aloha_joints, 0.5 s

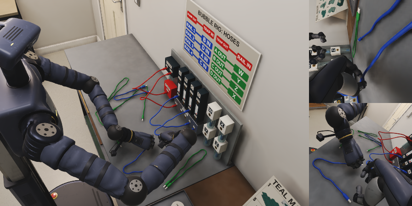R joints 62 47 -70 78 109 -76 -65, 521 -220 124, -15 0 -99, 1 100 0, 12, tips 17 28 107, 18 66 108, 7 44 74, -10 40 66, -22 40 59. L joints 49 5 -95 89 -8 -72 26, 508 -98 36, 63 37 -68, -50 86 0, 0, tips 16 -36 123, 17 -56 125, 7 -45 62, -10 -43 56, -22 -41 51. Torso joints 790. Base. Camera 170 -858 1157, 30 64 -71, 90 -43 0
[0.860, 0.079, -1.655, 1.548, -0.148, -1.251, 0.461, 0.00, 0.016, -0.036, 0.123, 0.017, -0.056, 0.125, 0.007, -0.045, 0.062, -0.010, -0.043, 0.056, -0.022, -0.041, 0.051, 1.087, 0.825, -1.220, 1.363, 1.911, -1.323, -1.130, 0.13, 0.017, 0.028, 0.107, 0.018, 0.066, 0.108, 0.007, 0.044, 0.074, -0.010, 0.040, 0.066, -0.022, 0.040, 0.059, 0.790, 0.000, 0.000, 0.000]

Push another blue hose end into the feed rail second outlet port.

[0.860, 0.079, -1.655, 1.548, -0.148, -1.250, 0.461, 0.00, 0.021, -0.062, 0.112, 0.021, -0.029, 0.112, 0.007, -0.045, 0.063, -0.010, -0.043, 0.056, -0.021, -0.041, 0.052, 0.998, 0.809, -1.203, 1.247, 1.884, -1.188, -1.112, 0.12, 0.017, 0.029, 0.107, 0.018, 0.066, 0.108, 0.007, 0.044, 0.074, -0.010, 0.040, 0.065, -0.022, 0.040, 0.059, 0.790, 0.000, 0.000, 0.000]
